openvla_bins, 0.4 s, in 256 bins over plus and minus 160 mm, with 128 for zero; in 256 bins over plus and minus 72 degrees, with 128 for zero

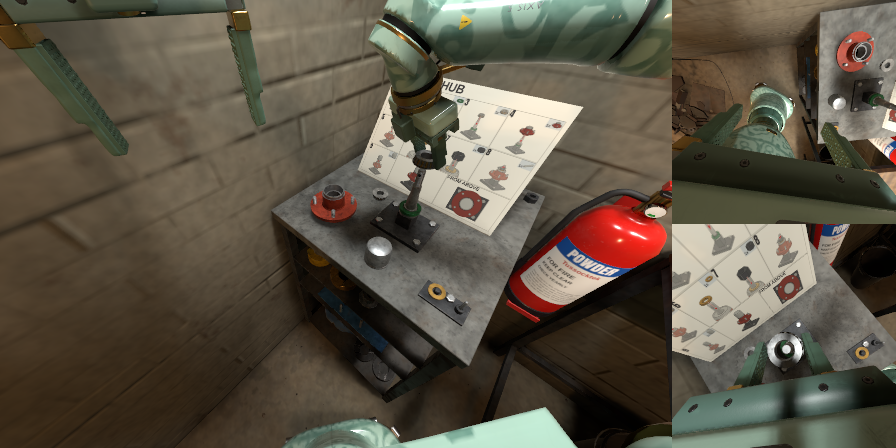R 180 -134 432, 45 45 77, 39 68 -62, 48. L -134 -93 205, 0 67 75, 89 -35 31, 110. Base. Camera 431, 0 -68 -73

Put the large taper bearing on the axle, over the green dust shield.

128 148 151 128 128 128 89 128 128 128 128 128 128 255 128 128 128
